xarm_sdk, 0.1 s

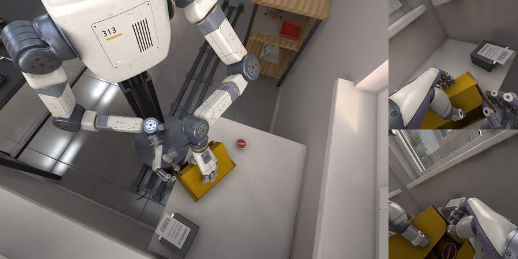R 442 -80 126, 84 35 -42, 45 -88 15, 8, tips 16 35 125, 21 60 125, 4 56 125, -13 53 122, -28 55 109. L 481 -6 147, -9 -20 -98, -99 -9 11, 70, tips 15 -2 124, 21 -86 126, 4 -87 125, -12 -86 121, -28 -84 109. Base. Camera 609 -113 923, -33 23 -91, 57 82 0
right.set_servo_cartesian([442.3, -80.1, 126.0, 159.9, -63.7, 45.2])
right.set_gripper_position(74)
right.move_thumb(15.9, 34.7, 125.3)
right.move_index(21.3, 59.9, 125.5)
right.move_middle(3.6, 56.3, 125.5)
right.move_ring(-13.0, 52.8, 121.8)
right.move_little(-28.0, 54.7, 109.4)
left.set_servo_cartesian([481.5, -6.1, 146.9, 173.7, -11.2, -83.3])
left.set_gripper_position(619)
left.move_thumb(15.1, -2.0, 124.4)
left.move_index(21.3, -86.4, 125.6)
left.move_middle(4.4, -87.5, 124.7)
left.move_ring(-12.0, -86.2, 121.3)
left.move_little(-27.6, -84.3, 108.9)
base.move(0.0, 0.0, 0.0)

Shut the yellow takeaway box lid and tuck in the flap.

right.set_servo_cartesian([424.4, -94.8, 135.3, 159.9, -63.3, 46.2])
right.set_gripper_position(251)
right.move_thumb(14.9, 22.3, 123.7)
right.move_index(21.2, 66.7, 125.4)
right.move_middle(3.6, 65.3, 125.4)
right.move_ring(-12.9, 67.3, 121.7)
right.move_little(-27.9, 66.1, 109.4)
left.set_servo_cartesian([479.0, -6.0, 144.3, 175.5, -10.8, -83.6])
left.set_gripper_position(473)
left.move_thumb(15.6, -11.6, 124.8)
left.move_index(21.3, -84.4, 125.6)
left.move_middle(4.2, -86.1, 124.8)
left.move_ring(-11.9, -85.9, 121.3)
left.move_little(-27.7, -84.3, 108.9)
base.move(0.0, 0.1, 0.0)
